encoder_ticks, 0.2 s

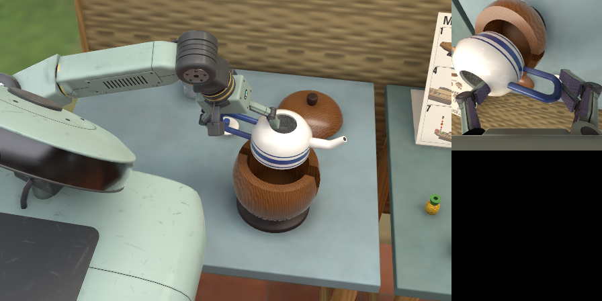R joints -45 101 59 125 80 87 99, 621 -187 202, 33 -32 -89, 12 95 -30, 111. Torso joints 571. Base. Camera -326 -285 1147, 67 10 -73, 17 -99 3
1531,3194,2718,3474,2962,3040,3176,111,571,0,0,2048

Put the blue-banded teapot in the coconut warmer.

1529,3184,2722,3481,2966,3032,3183,96,571,0,0,2048
